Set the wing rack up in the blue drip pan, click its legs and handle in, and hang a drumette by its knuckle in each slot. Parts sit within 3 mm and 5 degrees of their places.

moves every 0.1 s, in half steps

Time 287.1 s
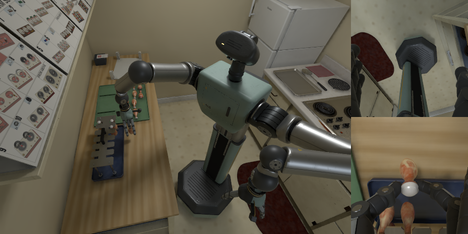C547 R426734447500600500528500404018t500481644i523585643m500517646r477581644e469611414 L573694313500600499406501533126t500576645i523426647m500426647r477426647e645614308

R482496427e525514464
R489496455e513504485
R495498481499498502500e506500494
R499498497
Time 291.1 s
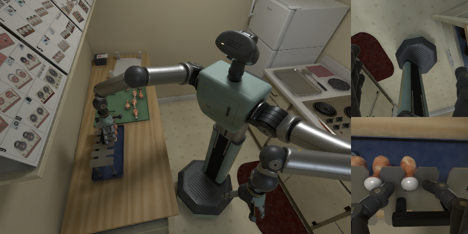C547 R400730432499600495531496405038t500469645i523595636m500525647r477598633e462618418 L573694313500600499406501533126t500576645i523426647m500426647r477426647e645614308

R517468551498474499500t500503500r500504496
R526478579500460500500r500503498
R530492596500452500500r500502498
R532504601498448499500r500504496
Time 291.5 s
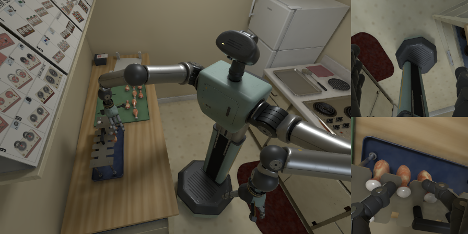C547 R406726450501600496558496419035t500472645i523595636m500525647r477599632e462616420 L573694313500600499406500533126t500576645i523426647m500426647r477426647e645614308

R533508604498446499500t500501500
R533508604500446500500
R532506601500448500500
R533506600500446500500
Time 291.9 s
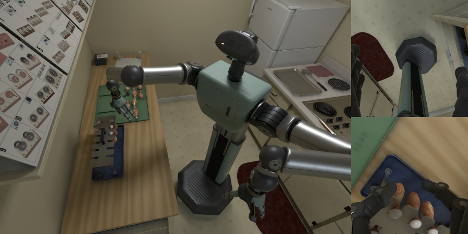C547 R413728472503600497585496448034t500473645i523595636m500525647r477602629e456622426 L573694313500600499406501533126t500576645i523426647m500426647r477426647e645614308

R533506600500446500500
R534506602500446500500
R532506601499448502500
R534506602499448502500e473512559
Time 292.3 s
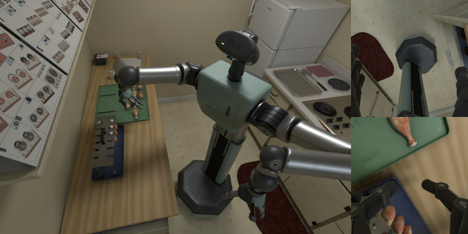C547 R420730494504600498599496486034t500473645i523595636m500525647r477602629e450628435 L573694313500600499406501533126t500576645i523426647m500426647r477426647e645614308

R535506601500446500500e477500565
R531520591500452500500e477520560
R522546570502464501500e479546548
R516572544502476501500e484556532
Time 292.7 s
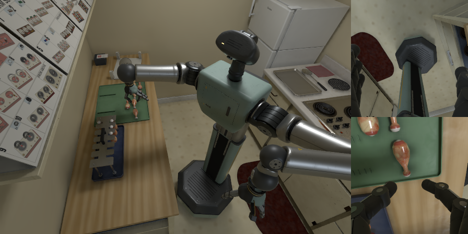C547 R426738511504600500598496518034t500473645i523595636m500525647r477602629e445633448 L573694314500600499406500533126t500576645i523426647m500426647r477426647e645614308

R508588518
R504580505i500504497
R503558499
R503532499i500504497
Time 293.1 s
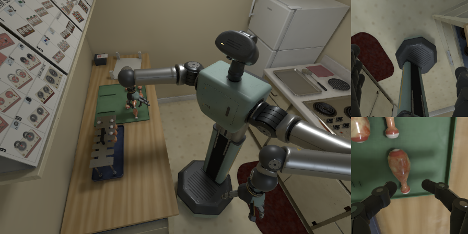C547 R426753512504600500598496520034t500473645i523597634m500525647r477602629e443644452 L573694313500600499406501533126t500576645i523426647m500426647r477426647e645614308

Ri500504496
Ri500504496
hold
Ri500502498
Ri500505496
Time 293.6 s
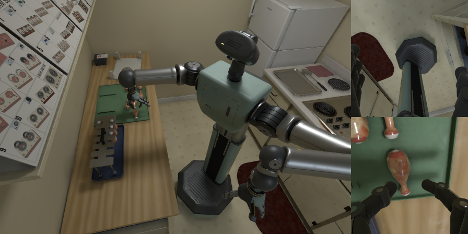C547 R426754512504600501598496520034t500473645i523597634m500525647r477602629e443645452 L573694313500600499406501533126t500576645i523426647m500426647r477426647e645614308

R501502498t500502500m500498500
R500510488500496500500t500505500m500495500
R501520475500494500500t500505499m500492498r500499501
R497540457501492503500t500501500i500502498m500499500r500501500
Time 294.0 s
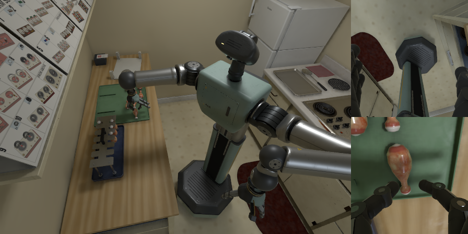C547 R426757508504600501597496523025t500477645i523601630m500520646r477602629e443646450 L573694314500600499406501533126t500576645i523426647m500426647r477426647e645614308

R495558449501490503500t500501500m500499500
R498562464502492501500t500507498i500499500m500490497r500497502
R501554487t500501500i500502498m500500501r500499500
R502536501t500504499i500502498m500495499r500499501
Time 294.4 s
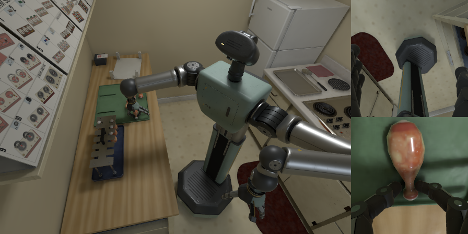C547 R425770502503600502596497527019t500480644i523599633m500516646r477601630e445654446 L573694313500600499406501533126t500576645i523426647m500426647r477426647e645614308

R502518504t500499501i500504496m500505502r500502499
R503508502
Rt500497502m500504501
R503506502
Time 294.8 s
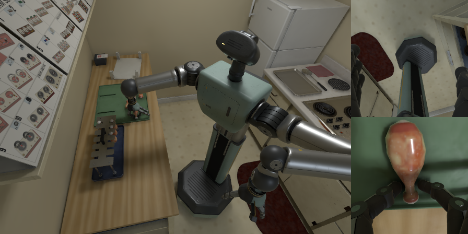C547 R425771502502600502596498527022t500480644i523598633m500519647r477603629e445655446 L573694313500600499405500533126t500576645i523426647m500426647r477426647e645614308

Rt500497502
Ri500504496
R503502502t500496502
R503498502
R502496501
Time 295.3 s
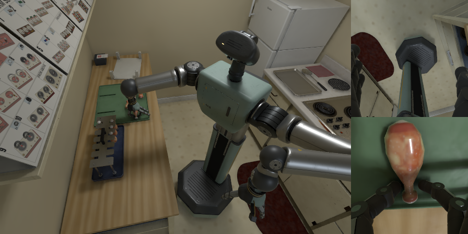C547 R425770502502600502596498527024t500479645i523598633m500520647r477602629e445655446 L573694313500600499406501533126t500576645i523426647m500426647r477426647e645614308

Rt500497501i500504496
hold
hold
Rt500505500m500496500
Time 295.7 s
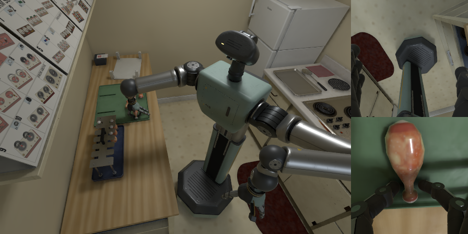C547 R425770502503600502596497527025t500477646i523598633m500520647r477602629e445655446 L573694313500600499406501533126t500576645i523426647m500426647r477426647e645614308

Rt500507500i500505496m500494500
Rt500507499
Rt500507499m500494500
Rt500503499m500497499
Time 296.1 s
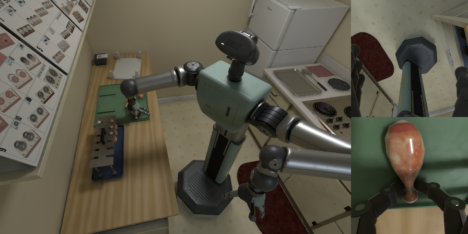C547 R425770502503600502596497527012t500484645i523601630m500513647r477602629e445655446 L573694313500600499406501533126t500576645i523426647m500426647r477426647e645614308

Rt500505498i500499501m500494497r500498502
Rt500501499i500501499m500498499r500500499
Rt500504498i500499500m500494498r500499501
R501496503t500504499i500498502r500497502
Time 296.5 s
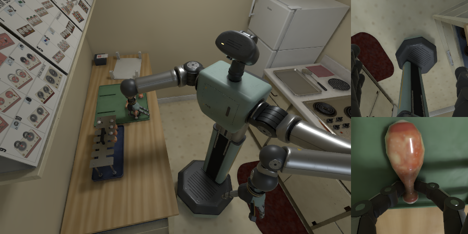C547 R425770502503600502596497527009t500485644i523599632m500512646r477600632e445655446 L573694313500600499406501533126t500576645i523426647m500426647r477426647e645614308

R500490504i500497503r500497503
R501484503i500498502r500496503
R503478499i500498502r500494504
R503474495t500503499
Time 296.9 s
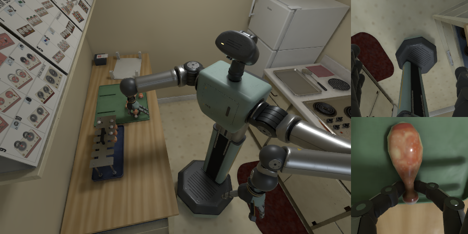C547 R425767502503600502596497527009t500486645i523596635m500512646r477594636e445653446 L573694313500600499406501533126t500576645i523426647m500426647r477426647e645614308

R505470491r500495503
R505468491r500496503
R504468493
R502470501m500496499
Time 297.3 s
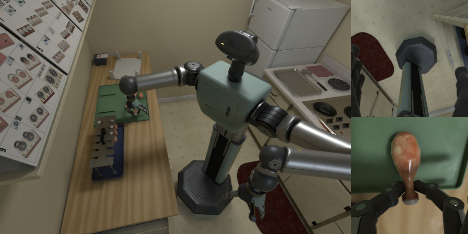C547 R425760500503600502596497527008t500486645i523595635m500512646r477590639e445648442 L573694313500600499406501533126t500576645i523426647m500426647r477426647e645614308

R499472509r500499500
R495476520494500499500r500501499
R492482534486500497500
R487486543481500496500
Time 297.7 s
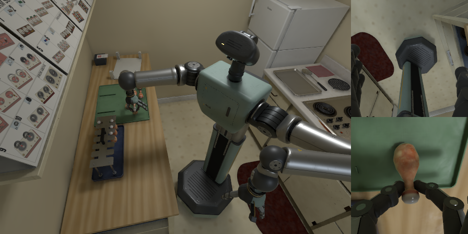C547 R424756505504600496596497527008t500486645i523595635m500512646r477590638e444646449 L573694313500600499406500533126t500576645i523426647m500426647r477426647e645614308

R486490545480500495500
R489494544478500494500
R490498538481500496500e495494596
R495498525488500498500e500488569
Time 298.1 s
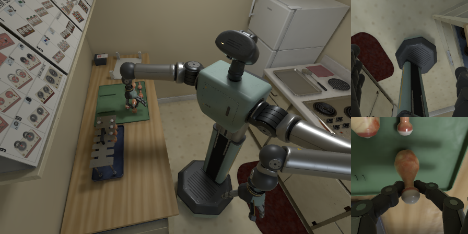C547 R421755514508598482596497528008t500486644i523595635m500511646r477590638e442645470 L573693314500600499406501533126t500576645i523426647m500426647r477426647e645614308

hold
hold
hold
hold
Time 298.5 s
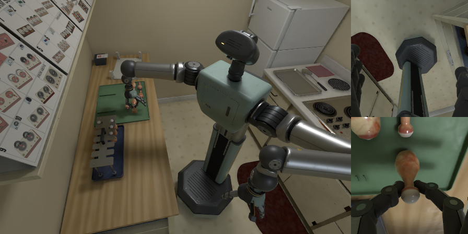C547 R421755514509598481596497528008t500486644i523595635m500511646r477590638e442644474 L573694313500600499406501533126t500576645i523426647m500426647r477426647e645614308

hold
hold
R503500502
hold
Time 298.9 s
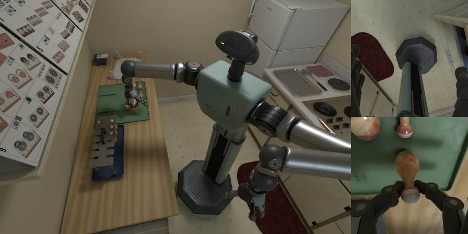C547 R422755514509598481596497528008t500486644i523595635m500511646r477590638e442644474 L573694314500600499406501533126t500576645i523426647m500426647r477426647e645614308

hold
Rt500502499m500497499
Rt500501500m500499500
Rt500499500m500501500
hold
Rt500498500m500501500
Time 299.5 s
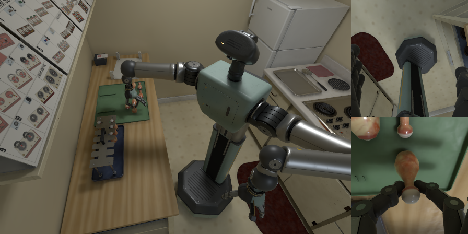C547 R421755514509598481596497528009t500486644i523595635m500513646r477590638e442644474 L573694313500600499406501533126t500576645i523426647m500426647r477426647e645614308

Rm500501500
Rt500497500m500503500
Rt500493500i500503498m500507500r500505497
Rt500490500i500505496m500511500r500508494
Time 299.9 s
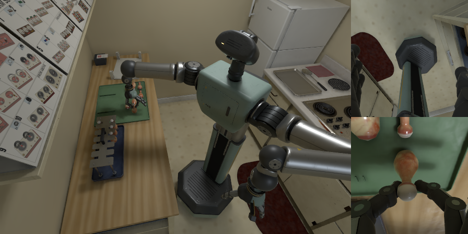C547 R421755514509598481596497528015t500483645i523596635m500515646r477591638e442644474 L573694313500600499406501533126t500576645i523426647m500426647r477426647e645614308

Rt500488500i500505495m500512500r500509493
Rt500487500m500512500r500507494
Rt500491500i500504496r500505496
Ri500504496m500505500
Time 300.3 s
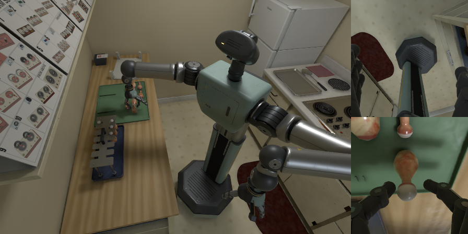C547 R421755514509598481596497528041t500470645i523598634m500529647r477601631e442644474 L573694313500600499406501533126t500576645i523426647m500426647r477426647e645614308

Ri500507494
Rr500501499
Ri500504496
R502500501500502500500
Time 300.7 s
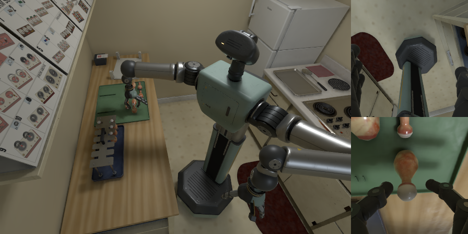C547 R421755514509598481596497528045t500468645i523603629m500531647r477602629e442644474 L573694313500600499406501533126t500576645i523426647m500426647r477426647e645614308

R502498501503512499500
R503496502503528499500
R503494502508552498500
R502494504512574495500
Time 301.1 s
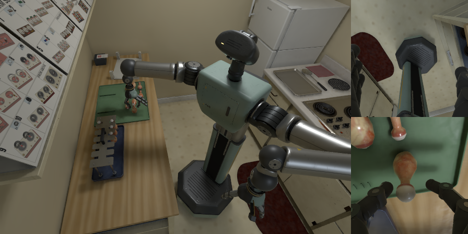C547 R421755515506598482600495506046t500467645i523602629m500531647r477603629e442642473 L573694314500600499406501533126t500576645i523426647m500426647r477426647e645614308

R501492503514586496500
R501490503514592496500
R501488503515592495500
R501488503515592495500
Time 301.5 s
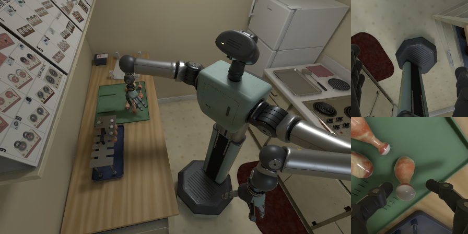C547 R421753516499600490581495442046t500467645i523603629m500531647r477603629e442634470 L573694313500600499406501533126t500576645i523426647m500426647r477426647e645614308

R499488502515590495500
R501486503512582495500
R501488503509560496500
R501494503506540497500
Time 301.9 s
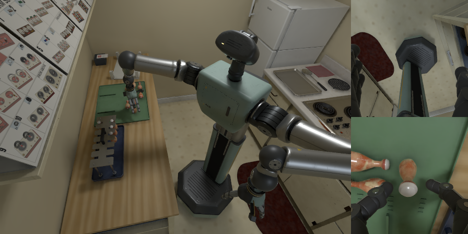C547 R420750517498600499535500406046t500467645i523603629m500531647r477603629e444627467 L573694313500600499406501533126t500576645i523426647m500426647r477426647e645614308

R502496501503520499500
R502498501
hold
hold
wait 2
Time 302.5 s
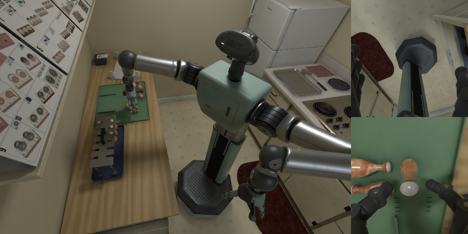C547 R420750517499600501526501404046t500467645i523603629m500531647r477603629e444626467 L573694313500600499406501533126t500576645i523426647m500426647r477426647e645614308

hold
R501498498
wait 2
R502498501
hold
R503496502t500503500m500497500
Rt500507500m500493500
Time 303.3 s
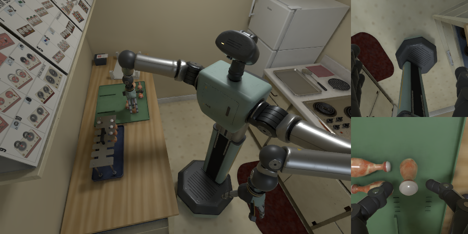C547 R420750517499600501526501404045t500468645i523603629m500530647r477603629e444626467 L573694313500600499406501533126t500576645i523426647m500426647r477426647e645614308

Rt500510500m500490500
Rt500512500m500489500
R502498501t500502500i500500501m500497500r500500501
Rt500505499i500497503m500492498r500497503
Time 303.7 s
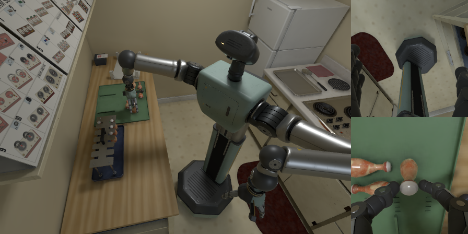C547 R420750517499600501526501404025t500478645i523603629m500520647r477603629e444626467 L573694313500600499406501533126t500576645i523426647m500426647r477426647e645614308

Rt500501500i500500501m500498500r500499501
Rt500504500m500497500
Rt500499500m500501500
Rt500503499i500499500m500495498
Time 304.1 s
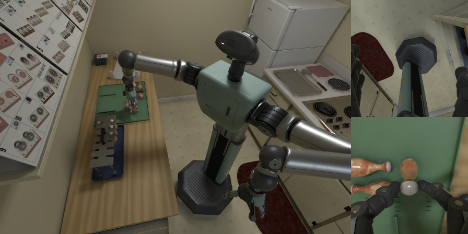C547 R420750517499600501526501404022t500479645i523601630m500518646r477600632e444626467 L573694313500600499406501533126t500576645i523426647m500426647r477426647e645614308

Rt500505498i500497502m500490496r500498501
Rt500508498i500494505m500488496r500495504
Rt500507498i500494505r500493505
Rt500508498i500495503r500495504
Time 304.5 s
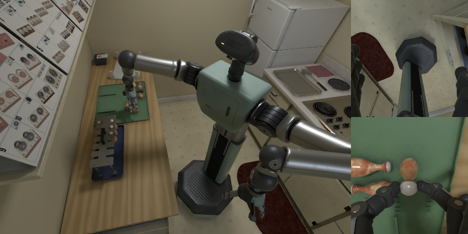C547 R420750517499600501526501404019t500480644i523594637m500516645r477593637e444626467 L573694313500600499406501533126t500576645i523426647m500426647r477426647e645614308

Ri500496503r500497502
R503490499
R502476501i500495503r500499500
R501456494i500498501r500498501e510466487
